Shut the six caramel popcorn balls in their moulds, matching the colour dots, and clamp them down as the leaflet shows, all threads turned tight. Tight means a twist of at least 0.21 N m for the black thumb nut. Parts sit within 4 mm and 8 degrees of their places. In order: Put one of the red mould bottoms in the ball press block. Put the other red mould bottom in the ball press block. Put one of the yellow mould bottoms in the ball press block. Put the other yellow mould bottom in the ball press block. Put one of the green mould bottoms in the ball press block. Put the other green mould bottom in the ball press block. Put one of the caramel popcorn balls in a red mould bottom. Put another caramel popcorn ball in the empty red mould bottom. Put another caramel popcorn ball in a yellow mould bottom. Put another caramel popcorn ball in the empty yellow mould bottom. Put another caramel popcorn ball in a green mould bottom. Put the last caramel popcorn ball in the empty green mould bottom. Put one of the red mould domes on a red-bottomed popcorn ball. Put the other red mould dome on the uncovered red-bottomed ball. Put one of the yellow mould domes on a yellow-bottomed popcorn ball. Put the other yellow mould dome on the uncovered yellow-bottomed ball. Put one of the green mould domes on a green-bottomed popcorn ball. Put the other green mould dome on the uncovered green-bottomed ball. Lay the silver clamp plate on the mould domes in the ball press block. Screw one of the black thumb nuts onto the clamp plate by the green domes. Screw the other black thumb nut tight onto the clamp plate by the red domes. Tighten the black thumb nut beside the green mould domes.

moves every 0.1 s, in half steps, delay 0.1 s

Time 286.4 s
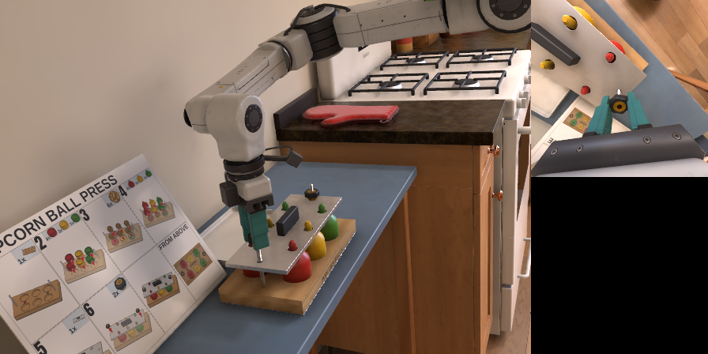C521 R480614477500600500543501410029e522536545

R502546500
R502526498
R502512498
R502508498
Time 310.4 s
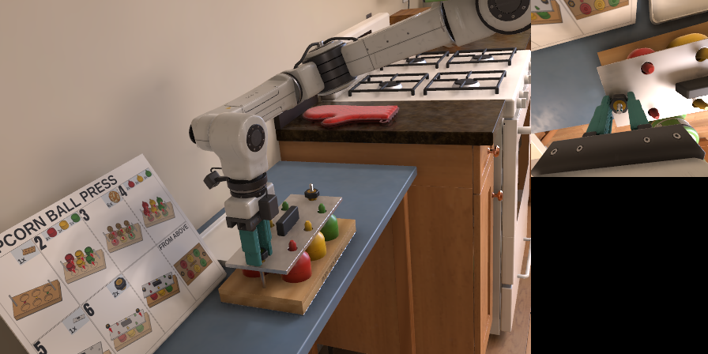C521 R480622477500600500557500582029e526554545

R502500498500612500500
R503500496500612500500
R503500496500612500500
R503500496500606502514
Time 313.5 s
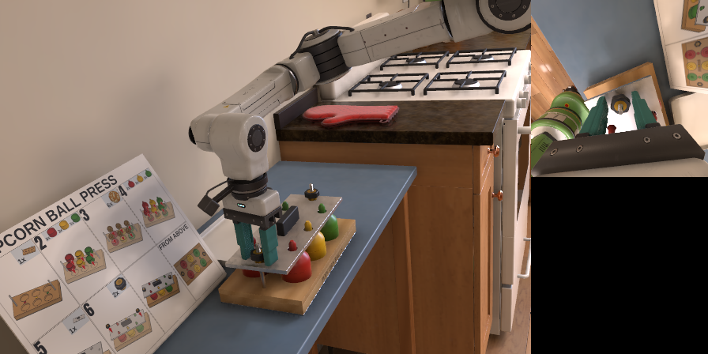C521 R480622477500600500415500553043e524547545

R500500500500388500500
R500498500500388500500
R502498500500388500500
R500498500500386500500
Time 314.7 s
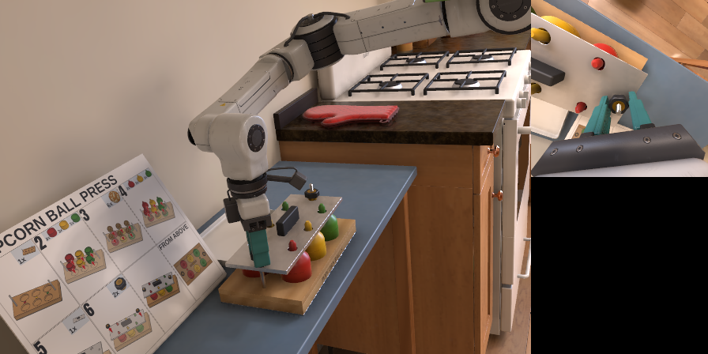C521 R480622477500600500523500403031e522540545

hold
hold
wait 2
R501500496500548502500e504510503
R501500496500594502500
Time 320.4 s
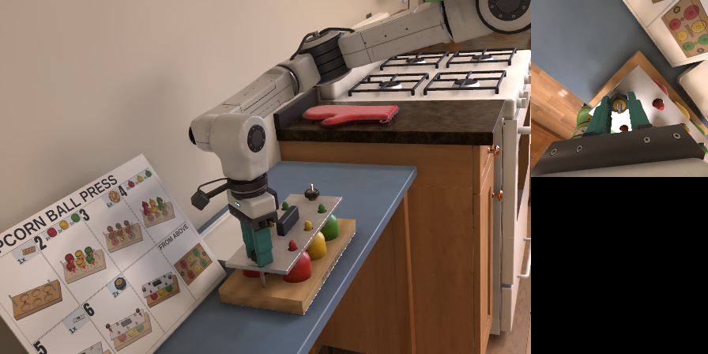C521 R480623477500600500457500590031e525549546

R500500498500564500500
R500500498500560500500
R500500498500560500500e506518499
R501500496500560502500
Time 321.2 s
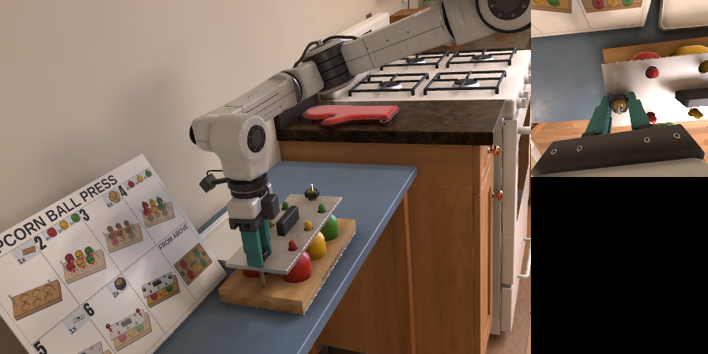C521 R480623477500600500541500591031e526553545

R500500498500558500500
R500500498500558500500
R500500498500560500500
R500500498498562500500
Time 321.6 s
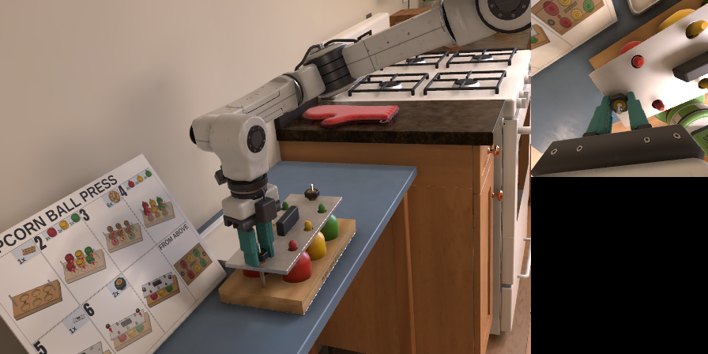C521 R480623477500600501573500568029e527555545

R500500498498558500500
R500500500500538500500
hold
hold
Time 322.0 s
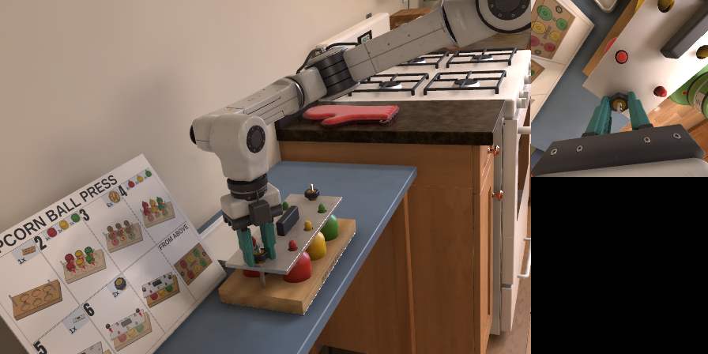C521 R480623477500600500591500543031e527557545

hold
R500500500500502500512
hold
hold
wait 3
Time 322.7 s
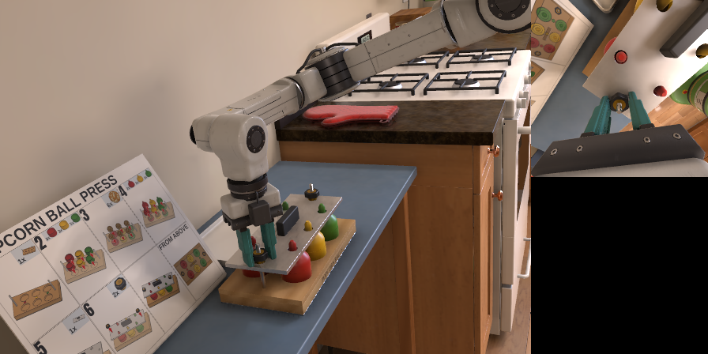C521 R480623477500600500591500542038e527557545

hold
hold
R502482500
R502456500
R506442513500484500511
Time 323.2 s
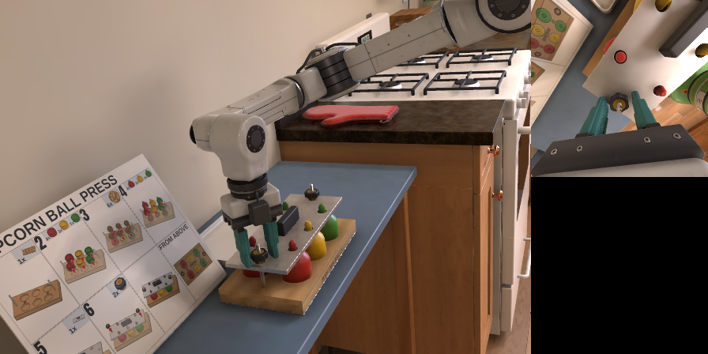C521 R480622477500600500591500541043e527557545

R513446533500454500500
R521460548500426500500
R526476555500406500500
R527486557500396500500e530478552
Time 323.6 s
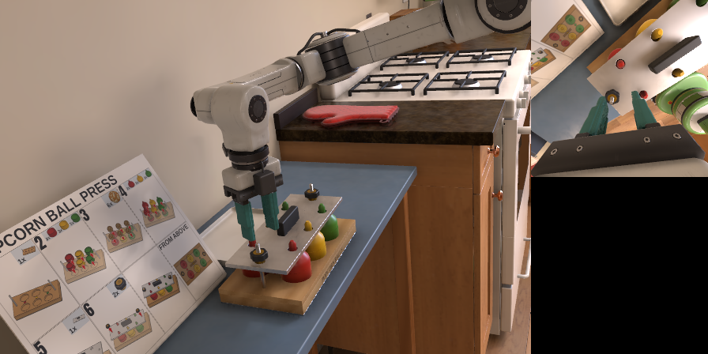C521 R483611483500600500574500567045e529550552

R525490557500394498500e532482550
R525490557500392500500e533480546
R526488555500392500500e535474546
R525488557502392500500e537476545
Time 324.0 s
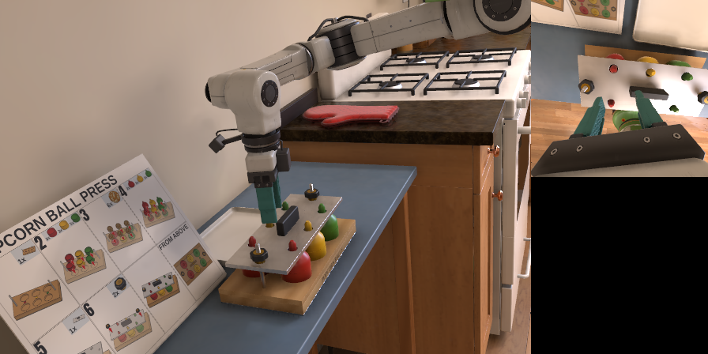C521 R489608495500600500505500600054e536545563

R525490557502392500500
R525488557500392498500
R527488555500392498500
R527488555500392500500
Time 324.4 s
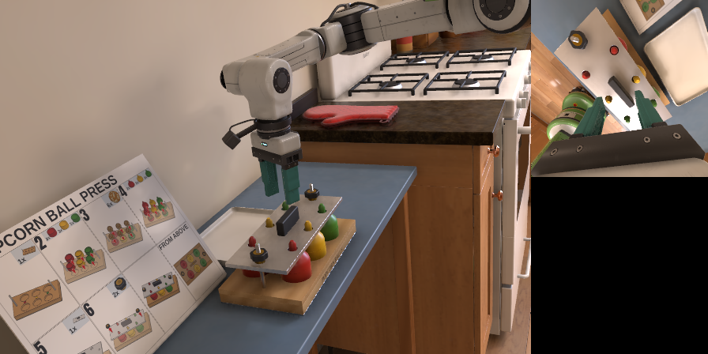C521 R494606507500600500432500573054e545539572

R525488557500392500500
R525490559500392498500e547482534
R525492557500392498500
R526496555500392500500
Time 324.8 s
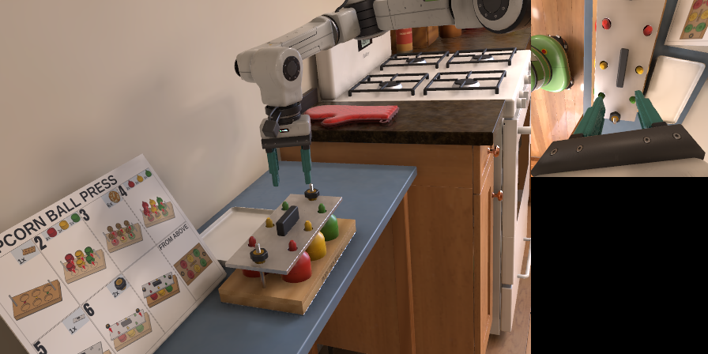C521 R500604519500600500400500502054e555534580

R525502557500392500500
R526512555502392500500
R524520551502392500500
R520534542500398498500e534512514
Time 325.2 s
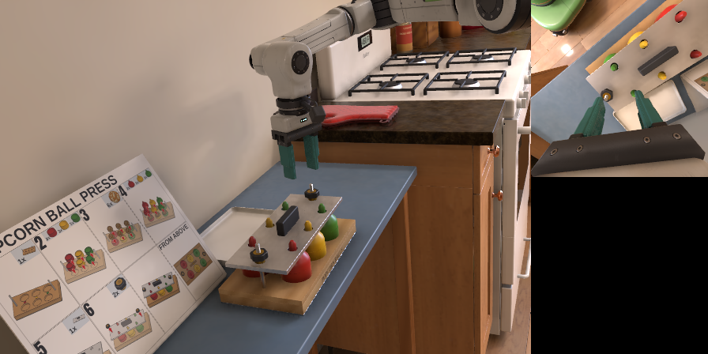C521 R506604531500600500429500430054e566531586

R513548531500408498500
R509546518500432500500
R505528507500466500500
R502514502
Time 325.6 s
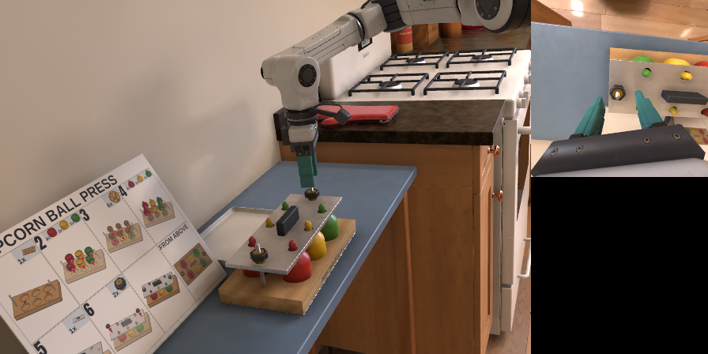C521 R509613538500600500486500401054e571534588

hold
hold
hold
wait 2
R500512500
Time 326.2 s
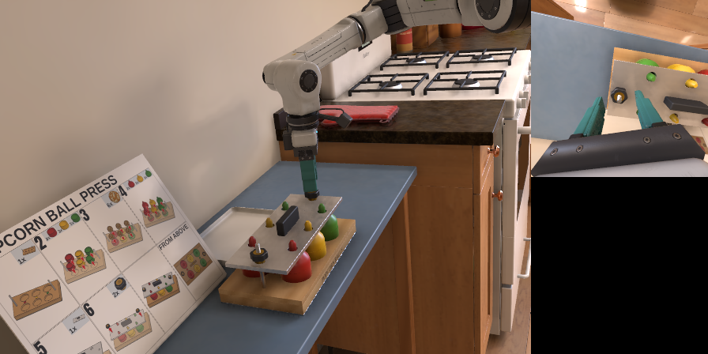C521 R509615538500600500490500400054e571534588

R500526500
R500530500
R500524500500500500460
R500518500500500500460
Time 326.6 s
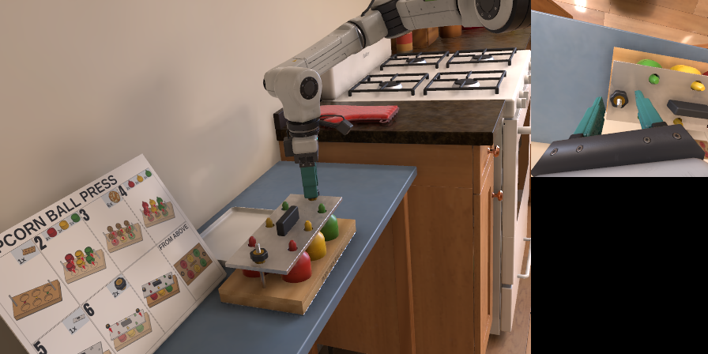C521 R509619538500600500490500400054e571537588

R500512500500500500460
hold
hold
R500500500500500500460
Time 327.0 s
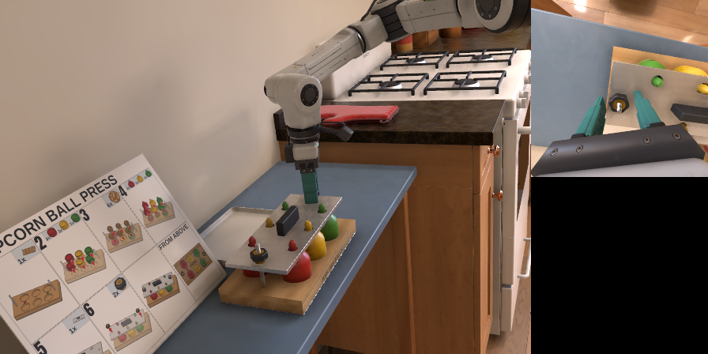C521 R509622538500600500490500400046e570538587

R500500500500500500463
hold
hold
R500500500500546502500
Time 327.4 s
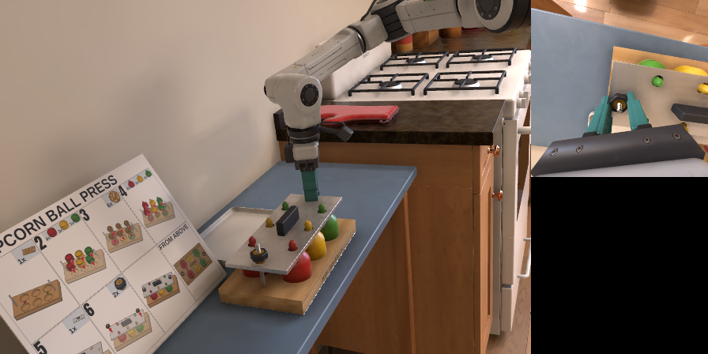C521 R509622538500600500490500400029e570538587

R500500500500590502500e510524500
R500500500500610500500
R500500500500612500500
R500500498500612500500
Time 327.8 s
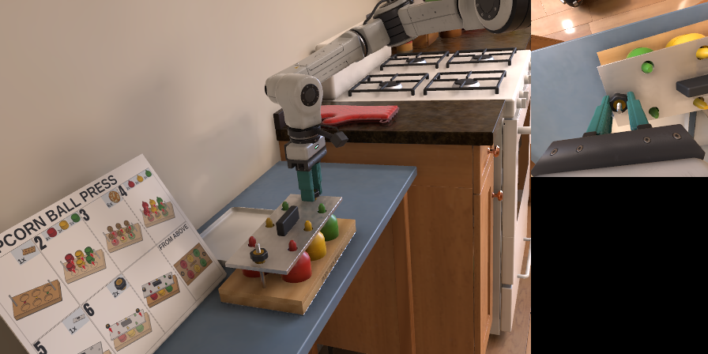C521 R509622538500600500442500419029e572542587

R500500498500612500500e511530498
R500500498500612500500
R500500498500612500500
R500500498500612502500e511534494
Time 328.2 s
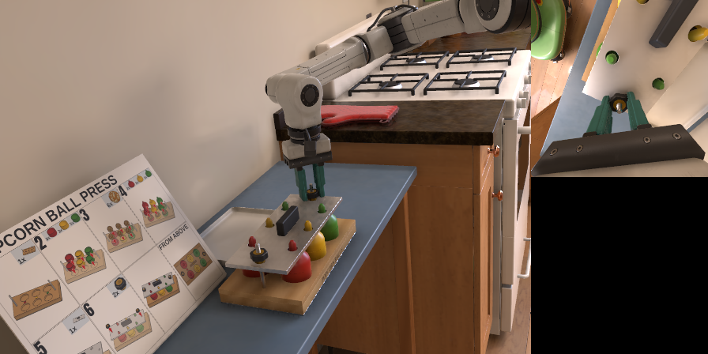C521 R509622538500600500401500486029e574547587

R500500498500614502500
R500500498498614502500
R498500498498610502500e513538492
R498500500500598502500
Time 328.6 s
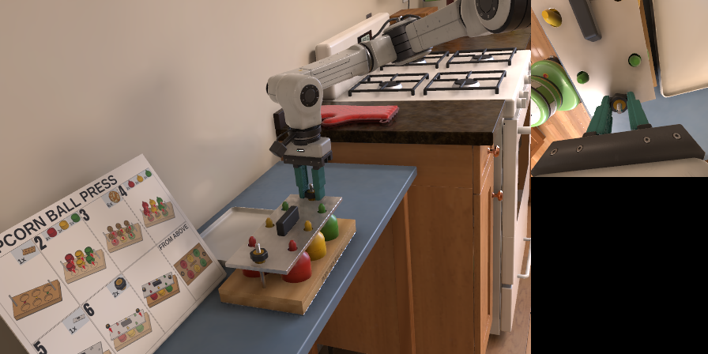C521 R509622538500600501422500562029e576554586

R498500500500584500500
R500500500500570500500
R500500500500562500500
R500500500500558500500e510528491
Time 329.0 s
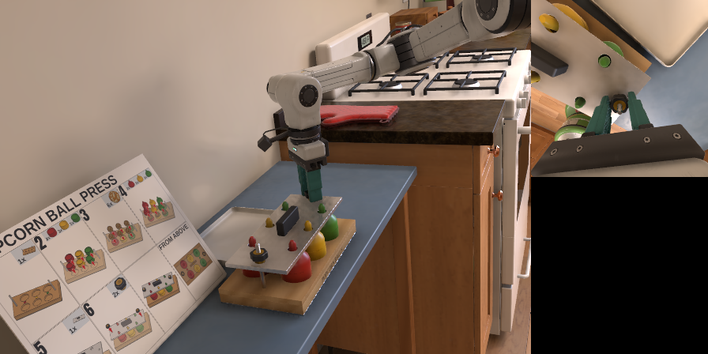C521 R509622538500600500471500596032e577559584

R500500500500558500500
R502500500500558500500
R500500500500556500500
R500500500500554500500
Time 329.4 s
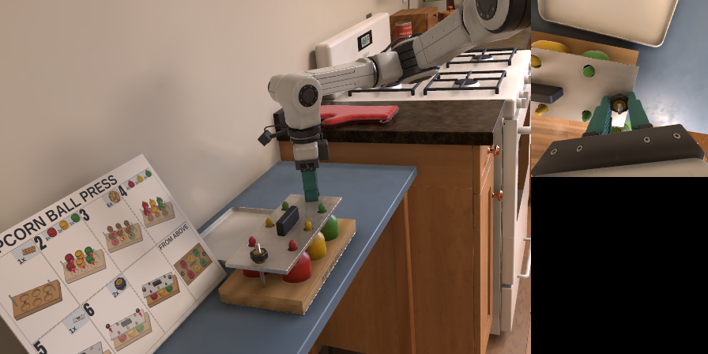C521 R509622538500600500514500599030e579564582

R500500500500556500500
R500500500500558500500
R500500500500558500500
R500500500500556500500
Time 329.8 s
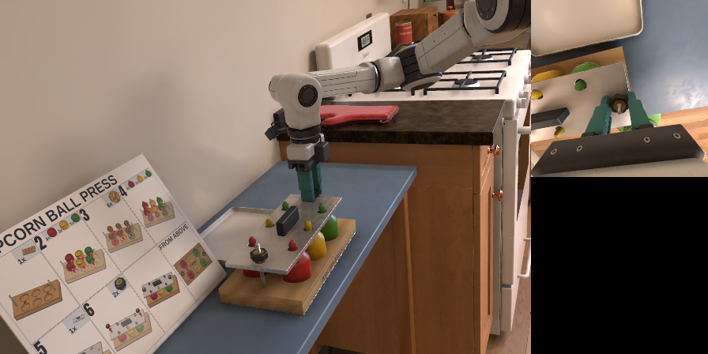C521 R509622538500600500551500586032e580568581

R502500498500556500500
R500500498500556502500e503506496
R500500500500552500500
R500500500500532500500e498496502
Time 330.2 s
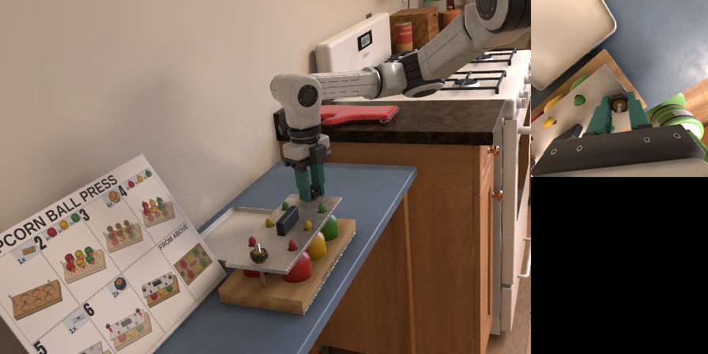C521 R509622538500600500581500558030e581571579

hold
hold
hold
R500500500500524500500
